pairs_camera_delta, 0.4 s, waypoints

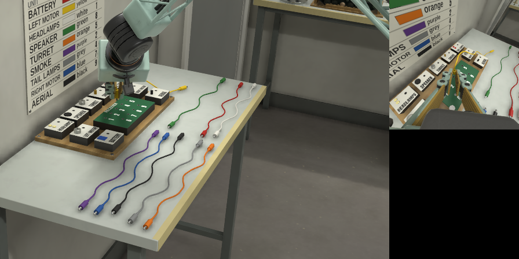R -210 -105 1747, -19 30 94, 98 0 20, 10. Camera 1577, 8 -89 -44

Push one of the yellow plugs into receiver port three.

position x=+0 y=+15 z=+7 rotation rx=+0.1 ry=-0.3 rz=+0.3 grip=-10
